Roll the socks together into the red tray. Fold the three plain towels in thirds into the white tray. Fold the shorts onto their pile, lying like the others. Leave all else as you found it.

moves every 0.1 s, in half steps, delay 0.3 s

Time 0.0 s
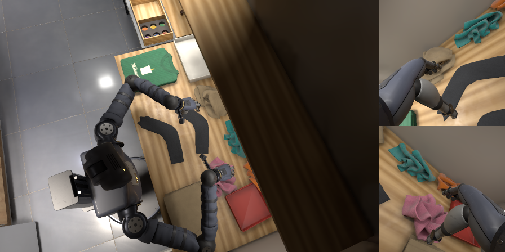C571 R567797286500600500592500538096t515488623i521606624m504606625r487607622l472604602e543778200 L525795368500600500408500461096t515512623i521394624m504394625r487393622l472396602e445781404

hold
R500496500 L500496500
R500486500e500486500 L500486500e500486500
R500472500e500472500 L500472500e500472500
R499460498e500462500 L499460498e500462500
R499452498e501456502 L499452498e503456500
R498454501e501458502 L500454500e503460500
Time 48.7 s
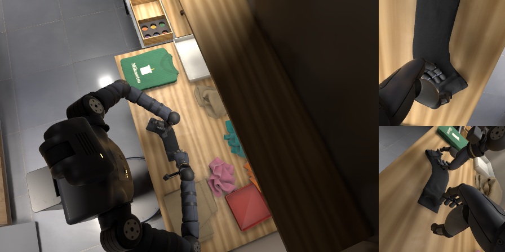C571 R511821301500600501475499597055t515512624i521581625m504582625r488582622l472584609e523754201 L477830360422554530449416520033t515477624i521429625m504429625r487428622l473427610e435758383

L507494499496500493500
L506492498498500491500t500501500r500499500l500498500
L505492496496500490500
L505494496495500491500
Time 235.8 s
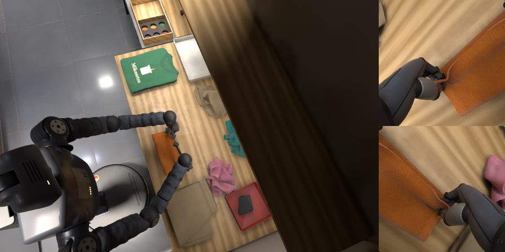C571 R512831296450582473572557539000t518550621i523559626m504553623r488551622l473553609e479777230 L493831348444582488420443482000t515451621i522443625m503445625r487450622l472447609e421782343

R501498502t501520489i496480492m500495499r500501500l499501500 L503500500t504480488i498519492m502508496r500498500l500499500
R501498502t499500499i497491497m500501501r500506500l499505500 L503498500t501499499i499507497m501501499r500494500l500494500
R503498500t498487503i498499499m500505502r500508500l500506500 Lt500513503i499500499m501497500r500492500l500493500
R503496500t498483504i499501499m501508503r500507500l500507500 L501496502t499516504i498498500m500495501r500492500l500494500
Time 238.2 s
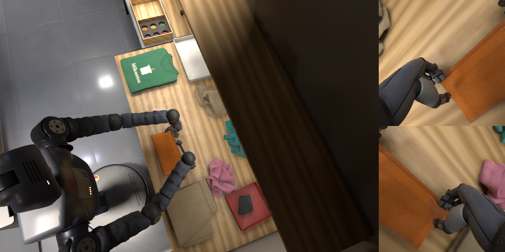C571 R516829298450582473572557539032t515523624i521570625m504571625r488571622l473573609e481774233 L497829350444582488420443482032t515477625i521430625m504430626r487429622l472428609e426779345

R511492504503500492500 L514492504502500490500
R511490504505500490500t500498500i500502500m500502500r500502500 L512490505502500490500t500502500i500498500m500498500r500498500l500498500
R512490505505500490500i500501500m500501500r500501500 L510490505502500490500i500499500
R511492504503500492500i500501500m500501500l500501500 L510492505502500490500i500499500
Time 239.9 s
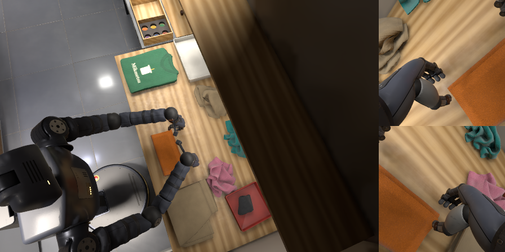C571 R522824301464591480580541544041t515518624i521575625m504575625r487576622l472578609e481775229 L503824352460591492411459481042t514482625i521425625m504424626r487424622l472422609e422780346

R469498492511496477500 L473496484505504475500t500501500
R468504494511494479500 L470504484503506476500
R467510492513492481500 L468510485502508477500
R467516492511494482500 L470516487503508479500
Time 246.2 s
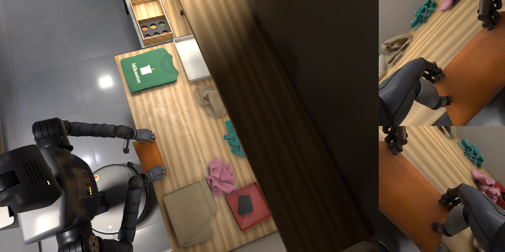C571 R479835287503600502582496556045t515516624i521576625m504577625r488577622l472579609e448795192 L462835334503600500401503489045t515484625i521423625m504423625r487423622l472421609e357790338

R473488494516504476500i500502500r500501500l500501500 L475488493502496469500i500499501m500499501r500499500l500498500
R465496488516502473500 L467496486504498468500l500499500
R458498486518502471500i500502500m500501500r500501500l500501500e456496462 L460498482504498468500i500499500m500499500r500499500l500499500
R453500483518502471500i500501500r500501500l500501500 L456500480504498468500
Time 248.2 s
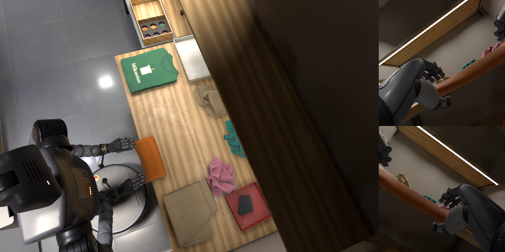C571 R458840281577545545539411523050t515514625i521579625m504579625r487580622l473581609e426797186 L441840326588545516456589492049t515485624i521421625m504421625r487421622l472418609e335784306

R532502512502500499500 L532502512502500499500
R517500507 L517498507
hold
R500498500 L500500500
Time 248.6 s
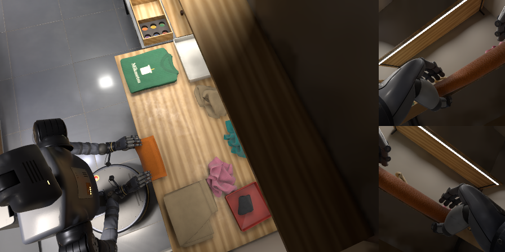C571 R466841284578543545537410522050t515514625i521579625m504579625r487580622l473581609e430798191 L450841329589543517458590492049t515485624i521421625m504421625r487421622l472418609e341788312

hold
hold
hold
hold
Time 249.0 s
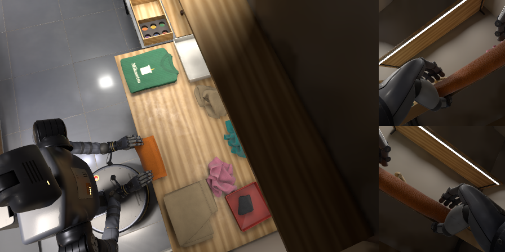C571 R468841285578542545537409521050t515514625i521579625m504579625r487580622l473581609e431798192 L451841330589543517458591492049t515485624i521421625m504421625r487421622l472418609e343789313

R500500500
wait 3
Rt500502500i500499500r500495500l500495500 L499500498t500499500i500501500m500501500r500502500l500502500
R499500498t500510499i500495500m500497500r500494500l500494500 L497500500t501491500i500504500m500503500r500504500l500505500
Rt500504500i500497500r500497500l500498500 L497500500t500497501i500503500l500502500
R496500498t501511498i500494499m500496499r500496500l500497500 L497498500t500493500i500504500r500505500l500505500
Rt502526493i500485497m500491498r500496500l500496500 Lt501481495i500511498m500507498r500506500l500506500
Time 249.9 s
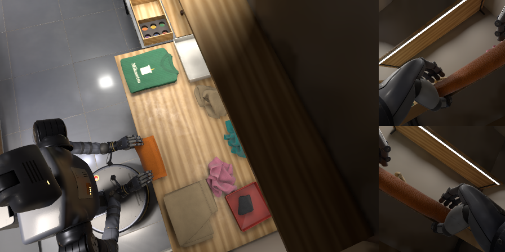C571 R468841285578542545537409521049t515515625i521579625m504579625r487577622l473579609e431798192 L451841330589543517458590492048t515485624i521422625m504422625r487422622l472419609e343789313

R497498500t504540485i499478495m500487497r500495500l500495500 L499500498t500496500i500505500m500505500l500504500
Rt503535485i499480494m500488497r500495500l500495500 L499500498i500503500m500504500l500503500
R499500498t503523489i499482495m500489498r500493500l500493500 L499500498t500499500i500502500r500504500l500504500
R497502497t502519491r500494500l500493500 L497498500t502477493i500512497m500506498l500505500
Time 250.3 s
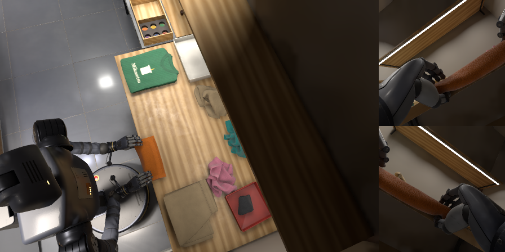C571 R467841285578542545537409521019t517535621i521567624m504571624r487572622l473574609e431798192 L450841330589543517458590492026t516470622i521430624m504427624r487428622l472426609e342789313

R496500498t502520490i500480494m500490498r500494500l500494500 L497498500t504463484i499520494m501510497r500504500
R496500498m501490497r500495500l500496500 L497500500t504467484i499519494m501511497r500503500l500503500
Rt503522489i500479493m501490497r500495500l500497500 Lt503477488i499518494m500509498r500504500l500504500
R496502498t503524487i499478492m501489496l500497500 L496502498t503477488i500520493m500508498r500504500l500504500
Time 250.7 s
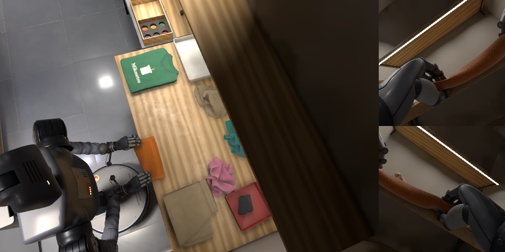C571 R467840284578542546536409521007t517543619i520565625m504565624r487565622l473566609e431798191 L450841329589543517458590492011t516460620i521436624m504432624r487433622l472431609e342789312

Rt503525486i499477492m500489496r500496499 Lt503477487i500522493m500509497r500504500l500504500
Rt503526486m500488496l500498500 L496502498t503476486i499523492m500510497r500504500l500504500
R496504498t503526485i499476491r500496499 Lt503475486m500510497r500504500
Rt503527485i499476491m500488496r500496499l500498500 L499502498i498524491m500510496l500503500
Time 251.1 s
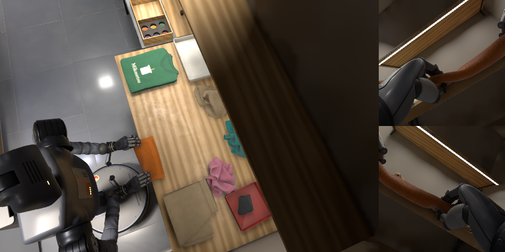C571 R466840284578542546536409521006t517543620i521565625m505564624r487562623l473562609e430798191 L450841329589542517458591492003t517454619i521435625m504436624r487437622l472435610e342788312

Rt503528484i499475490m500487495r501495499 L497502500t504474485m501510496r501504499
R499502498 L496502498i501525490m501511496
R496502498m501487495 Ll500501500
Rr500496499 Lt504473484
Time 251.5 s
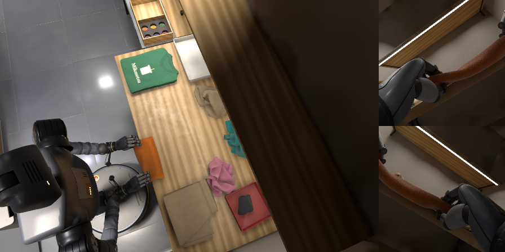C571 R466840284579542546536409521006t517543620i522564625m504563625r487561623l473560609e430798191 L449840329589542517459591493003t516454620i519436625m503437624r487439622l472439610e341788312

Lm500511496r500503500l500501500
Li492523491
Rl500499500 Li492523491l500501500
Lt504473484i494524490m501512495r500503499
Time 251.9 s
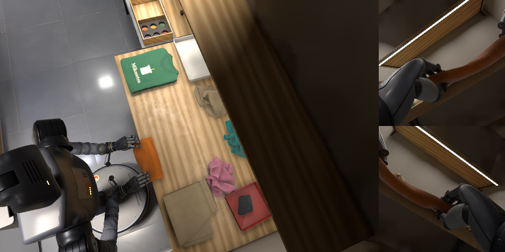C571 R465840284579542546536409521006t517543620i522564625m504563625r487560623l473559609e430798191 L449840329589542517458591493001t518454620i528438625m504438625r488441622l472440610e341788312

Li498526490
R500502500 L500502500l501501500
R502492499498500501500 L500492503498500501500
R502480499498500504500 L501480502498500504500t506472483r500503499
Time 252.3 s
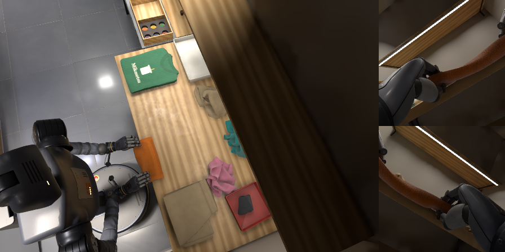C571 R465840284578542546536409521006t517543620i522564625m504563625r487560623l473558609e430798191 L449840329589542517458591493001t513454620i519437625m504438625r487442622l472442610e341788312

R503464500497500508500 L503464500498500507500i499526489m500512495l500501500
R504450502497500508500 L503448500499500508500
R507440502495500507500 L504440502498500510500
R510436502494500508500 L508438503498500510500t505471483m501513495
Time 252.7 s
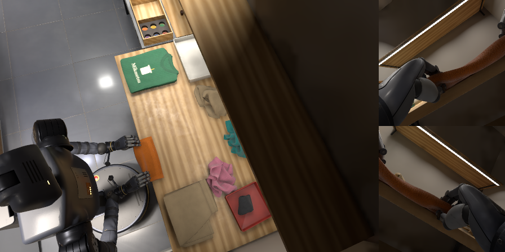C571 R465837284578544545538410522005t517543620i522564625m504562625r487559622l473558609e430797189 L449837329588544516457590492001t514454620i521437626m504438625r487443622l473442610e339787312

R513436502495500510500t503529484 L514436504498500510500
R518436503497500508500i498475491 L517436501498500510500r500502500
R523438502497500508500r500498499 L523436502498500510500i496526489m501513494l500501500
R527438500495500510500i499474490m501487494e514494485 L527438500498500510500
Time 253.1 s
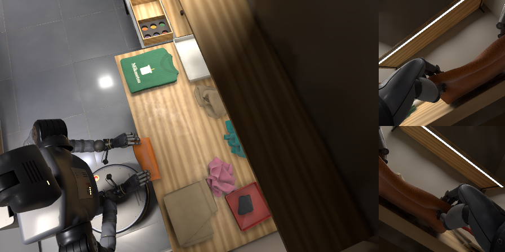C571 R467825284574551543544414526005t517543621i522564625m504562625r487558622l473558609e430796182 L450825329585551516450586491001t515454620i524438626m503439626r487444622l473443610e332782312

R533440501495500510500t504530483i501474490r500497500l500499500 L531440502499500508500
R535442501495500507500 L534444502499500508500
R537448500495500507500t504531482i499474489 L537446502499500508500
R538452501495500507500t502532482m500487495l499499500 L537450500498500507500
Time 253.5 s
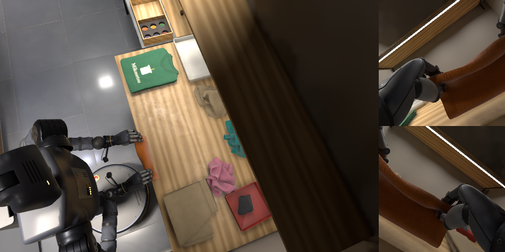C571 R472811285570558541550418529005t516542621i519564626m504562625r487558622l473558609e432794177 L455812330580558515443582489001t514454620i521437626m504439626r487445622l473444610e329779311

R540454503497500505500i493476490 L540454500498500507500
R541454501498500504500i491478491m500486494r501497499l500499500 L543454500498500507500t507470482
R545456500498500504500t501534481i490478491m500485493l500499500 L545456500
R548458498498500504500 L547458499498500504500
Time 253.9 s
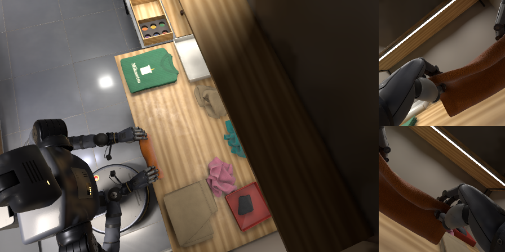C571 R480801285567563539554422532005t520541622i530560625m505562626r487557623l472557609e435793177 L463801330577563514438578489001t514454620i521438626m503439626r487445622l473444609e332782310

R551460498498500504500i492476490l500499500e543496510 L550460499500500506500i499527488
R555462499497500505500i494474489e549494510 L554462501500498506500
R558466500m501485494r500498499l500499500e549492510 L558464500500500506500
R558468497497502505500t503534480e548488509 L560466498500500506500e580528510
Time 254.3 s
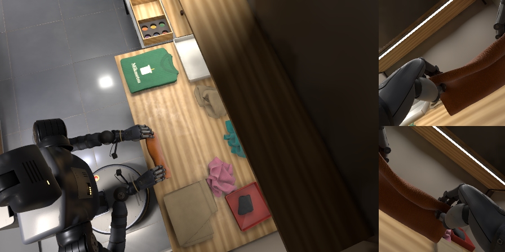C571 R489791285565566538557425533005t518541622i525562626m504561626r488555622l472556609e440793178 L473792330574566513435575488001t514454621i521437626m503439626r487445622l473444609e342789309

R557472495 L555470499500500506500t508470482e575522522
R551476498498500504500i498473488r500498500 L550476499i501527489e566516527
R540484500t504535480 L538484501500500503500e551510525
R528488499498500501500 L527490500e534504518
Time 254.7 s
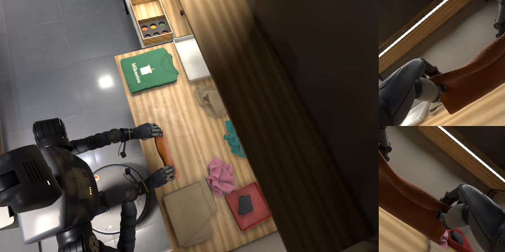C571 R500785285563569537559427535005t517541622i521562626m505560626r488555622l472555609e451792181 L484785330571569513432573488001t512454620i518437626m503439626r487445622l473444609e359796309

L513496499r501502500e516502510
Rr500498499l500499500 Le504500505
R499500498 Ll500501500
Rm500485493
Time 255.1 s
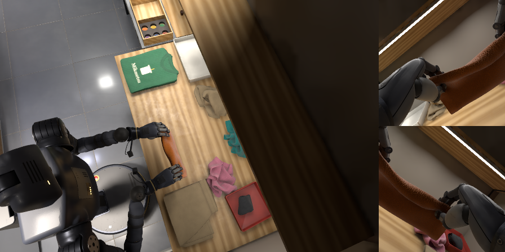C571 R509781285561571536561429536005t518541622i524562626m505560626r487554622l472555609e458789182 L493781330570571513431571487001t515454621i523438626m504439626r487445622l473444609e371798314

hold
hold
hold
hold
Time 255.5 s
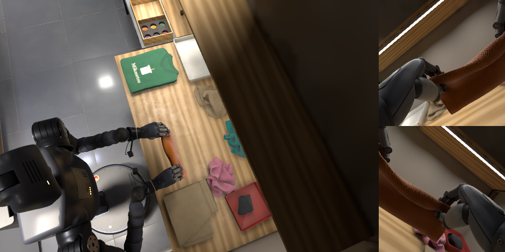C571 R510781285561571536561429536005t518541622i524562626m505560626r487554622l473554609e458789181 L493781330570570513431571487001t515454621i523438626m504439626r488446622l472445609e371799315

hold
Lm501514494
hold
hold
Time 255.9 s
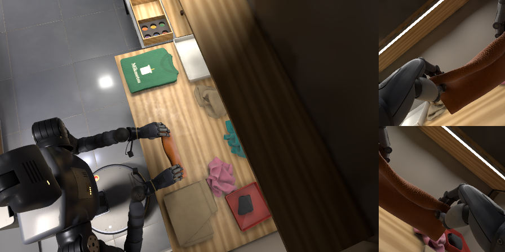C571 R510781285561571536561429536005t518541622i524562626m505560626r487554622l473554609e458789181 L493781330570570513431571487001t515454621i523438626m504439626r488446622l472445609e371799315

hold
R500498500 L500498500
R500492497 L500492497
R502484493 L503484495e509500511
R504474489 L505474490e517500522
R507464486 L505464488e524500527
R507458483 L505456482e532500528
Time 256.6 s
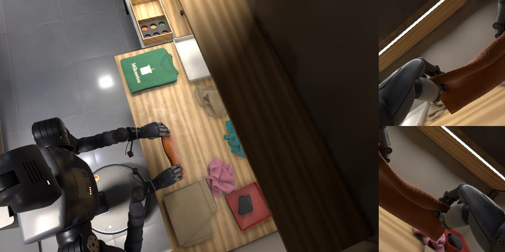C571 R510780285561570536561429536005t518541622i524562626m505560626r487554622l473554609e458789181 L493781330570570513431571487001t515454621i524438626m505439626r488446622l472445609e371799315

R507454481 L507454481e539500530
R507456481 L505456482e540498531
R507460483 L505460485e539496532
R505468490 L504468489e532494528
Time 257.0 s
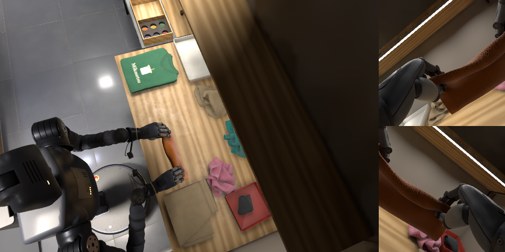C571 R511772282561571536561429536005t518541622i524562626m505560626r487554622l473554609e462787180 L495772326570570513431571487001t515454621i524438626m505439626r488446622l472445609e376799320

R502478493 L503480492e523494520
R502488496 L502490496e512496511
Le504498505
hold
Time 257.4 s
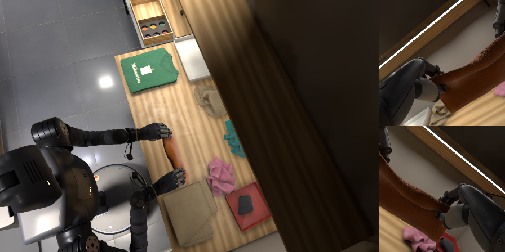C571 R512764279561570536561429536005t518541622i524562626m505560626r487554622l473554609e466784180 L496765323570570513431571487001t515454621i524438626m505439626r488446622l472445609e384798326

hold
hold
B500500504
B500500510
B500500519
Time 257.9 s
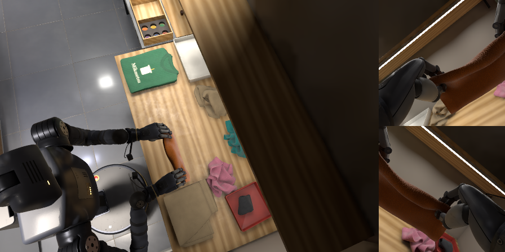C571 R512763278561571536561429536005t518541622i524562626m505560626r487554622l473554609e467784180 L496764323570570513431571487001t515454621i524438626m505439626r488446622l472445609e385798328

B500500526
B500500533
R498500501 L498500501 B500500540
L498498501 B500500546
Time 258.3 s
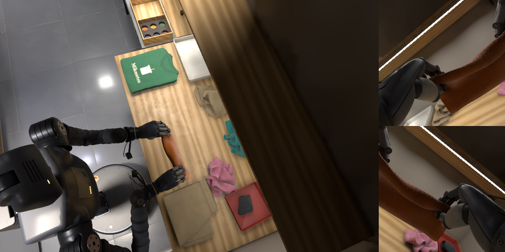C571 R511763283560570538559429538005t519541622i524562626m505560626r487554622l473554609e469784182 L493764327569570516431571485001t515454621i524438626m505439626r488446622l472445609e383798328

B500500552
L498500501 B500500558
R498500501 L498500501 B500500564
L498500501498498501500 B500500568
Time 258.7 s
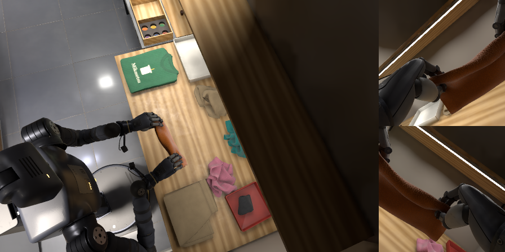C571 R507763298555570545554429545005t519541622i524562626m505560626r487554622l473554609e477784192 L483764340567570524434571476000t515454621i524438626m505439626r488446622l472445609e374798327

B500500572
L497498500500500500500 B500500576
B500500579
L498500501 B500500581
